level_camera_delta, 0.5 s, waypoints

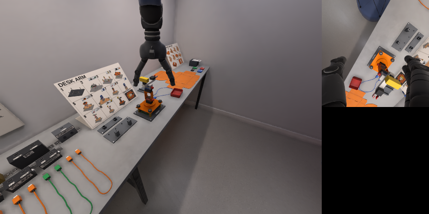R -34 229 492, -1 100 0, -100 -1 5, 152, tips 0 -92 177, 15 90 178, -15 90 178. Base. Head 3 38. Camera 1283, 0 62 79, 100 1 0

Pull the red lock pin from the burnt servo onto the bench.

R494504505499500499500t500500500i500500500m500500500 B494494492
